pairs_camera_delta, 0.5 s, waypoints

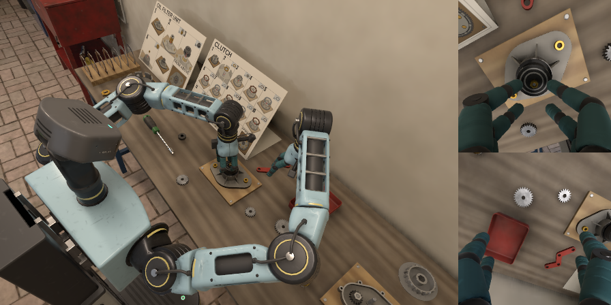R 187 74 828, -5 64 76, -88 -39 27, 112, tips 19 -66 131, 19 66 131, -19 66 131, -19 -66 131. L -11 37 966, -5 64 76, 20 75 -62, 30, tips 18 23 131, 19 -23 131, -19 -23 131, -19 23 131. Base. Camera 850, 5 -64 -76

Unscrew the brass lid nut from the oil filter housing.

R: position x=+0 y=+0 z=+0 rotation rx=+0.3 ry=+0.1 rz=-0.1 thumb thumb_x=+0 thumb_y=+0 thumb_z=+0 index index_x=+0 index_y=+0 index_z=+0 middle middle_x=+0 middle_y=+0 middle_z=+0 ring ring_x=+0 ring_y=+0 ring_z=+0 | L: position x=+0 y=-1 z=+1 rotation rx=-0.3 ry=+3.1 rz=+3.9 grip=+2 thumb thumb_x=+0 thumb_y=+2 thumb_z=+1 index index_x=+0 index_y=-2 index_z=+1 middle middle_x=+0 middle_y=-2 middle_z=+1 ring ring_x=+0 ring_y=+2 ring_z=+1 | base forward=+0 left=+0 turn_left=+0.0
